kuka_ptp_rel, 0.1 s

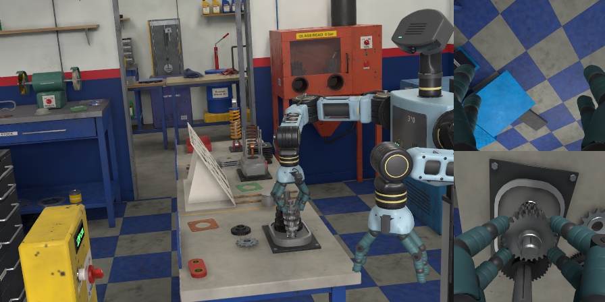R joints 89 45 -96 111 87 -84 63, 434 -141 922, 0 0 -100, 100 6 0, 37, tips 19 -26 131, 19 27 131, -19 26 131, -19 -26 131. L joints 66 88 -58 97 -90 98 149, 413 491 1001, 0 0 -100, -77 64 0, 110, tips 19 63 131, 19 -63 131, -19 -63 131, -19 63 131. Torso joints 691. Base. Camera 890 1454 1517, -16 -96 -24, -98 18 -7

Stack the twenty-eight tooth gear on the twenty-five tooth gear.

R: PTP_REL {A1 -0.14, A2 -0.17, A3 -0.06, A4 -0.10, A5 -0.13, A6 0.12, A7 0.08}
R: GRIP(22.4)
R: SET_thumb({thumb_x 0.5, thumb_y -6.7, thumb_z 2.4})
R: SET_index({index_x 0.0, index_y 9.7, index_z 4.3})
R: SET_middle({middle_x 0.0, middle_y 8.9, middle_z 4.0})
R: SET_ring({ring_x 0.0, ring_y -9.1, ring_z 3.9})
L: GRIP(110.3)
